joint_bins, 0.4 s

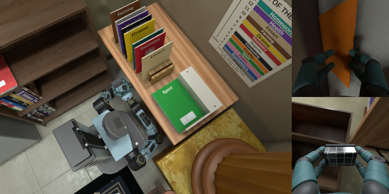R joints 48 -6 -69 110 55 2 72, 250 267 605, -9 82 57, 98 -3 21, 67, tips 19 -42 132, 19 41 132, -19 41 132, -19 -42 132. L joints 17 31 -24 75 24 -41 16, 612 323 50, 68 -1 -74, -74 2 -68, 35, tips 19 28 131, 19 -23 130, -19 -22 130, -19 29 131. Torso joints 13. Base. Camera 121 -196 1724, 20 24 -95, 82 -56 3

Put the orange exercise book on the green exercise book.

128 128 128 128 128 128 128 119 128 128 128 128 128 128 128 128 128 128 128 128 128 132 125 133 129 128 133 78 128 130 128 128 128 129 128 128 129 128 129 128 128 128 128 128
